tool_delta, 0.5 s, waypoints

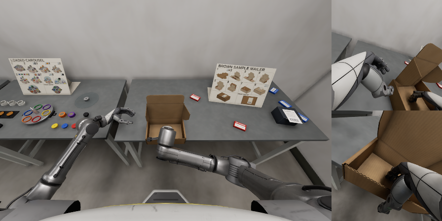R -3 700 346, 0 100 -9, 6 9 99, 83, tips 11 2 134, 25 100 136, 6 101 135, -11 101 131. L -206 576 427, 87 50 3, 3 0 -100, 46, tips 14 -20 134, 25 -82 135, 7 -83 135, -11 -84 131. Base. Head 0 50. Camera 723, 0 77 64, 100 0 0

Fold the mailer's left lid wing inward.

R497501502506500501503t500500500i500500501m499507502r500500500 L499499501500500500502t500502500i500499500m500499500r500501500 B500500500
